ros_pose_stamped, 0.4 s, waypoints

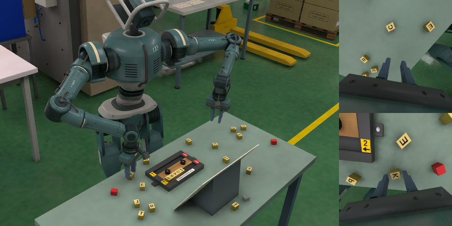R 380 -188 33, 0 1 -100, 57 -82 -1, 39. L 289 328 109, 0 -1 -100, -82 -57 1, 28. Base. Camera 1587 -788 1163, -72 46 -52, 51 86 6
right_pose: {position: {x: 0.3798, y: -0.1880, z: 0.0334}, orientation: {x: -0.955, y: -0.297, z: -0.001, w: 0.004}}
right_gripper: {position: 0.0388}
left_pose: {position: {x: 0.2887, y: 0.3285, z: 0.1094}, orientation: {x: 0.885, y: -0.466, z: 0.002, w: 0.004}}
left_gripper: {position: 0.0282}
base: {forward: 0.0000, left: 0.0000, turn_left: 0.000}

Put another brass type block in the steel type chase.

right_pose: {position: {x: 0.3798, y: -0.1879, z: 0.0234}, orientation: {x: -0.954, y: -0.300, z: 0.000, w: 0.003}}
right_gripper: {position: 0.0168}
left_pose: {position: {x: 0.2887, y: 0.3285, z: 0.1093}, orientation: {x: 0.885, y: -0.466, z: 0.002, w: 0.004}}
base: {forward: 0.0000, left: 0.0001, turn_left: 0.000}
